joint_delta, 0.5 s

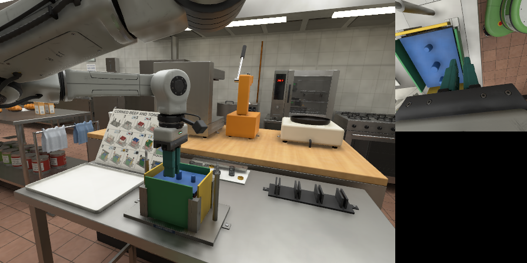R joints -124 73 110 138 -64 -90 -119, 470 184 175, 0 -1 -100, -98 -21 0, 14. Torso joints 586. Base. Camera 86 -158 400, 81 55 -22, 57 -82 3

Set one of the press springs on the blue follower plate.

R500501498501497498499500 B501499515
